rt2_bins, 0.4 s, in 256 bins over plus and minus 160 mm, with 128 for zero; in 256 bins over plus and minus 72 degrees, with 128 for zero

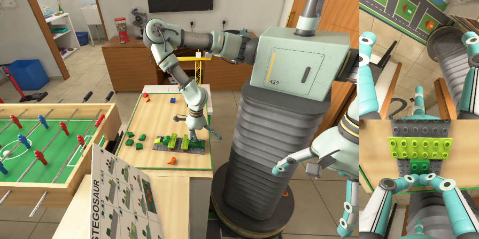R 286 -287 63, 1 0 -100, -100 10 -1, 68, tips 0 -7 145, 5 4 146, -98 57 126. L 528 139 340, 0 0 -100, 0 -100 0, 142, tips 0 82 147, 71 -41 147, -71 -41 147. Base. Camera 862 31 708, -64 -45 -62, -54 84 -5

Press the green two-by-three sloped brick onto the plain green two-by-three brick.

0 129 128 135 128 128 128 118 128 128 128 128 128 128 128 128 128 128 128 128 128 128 128 0 128 128 128 128 128 128 128 128 128 128 128 128
